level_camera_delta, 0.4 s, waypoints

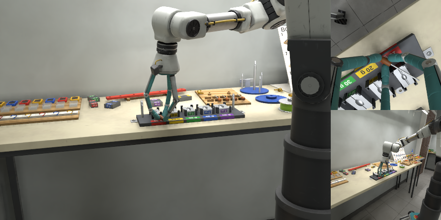R -20 315 1058, -10 99 12, -61 -16 77, 13, tips 0 -16 200, 10 5 201, -10 5 201. Base. Camera 342, -1 27 96, 100 3 0

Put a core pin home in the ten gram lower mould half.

R500488498500500500487t500500500i491499497m509498497 B500500500
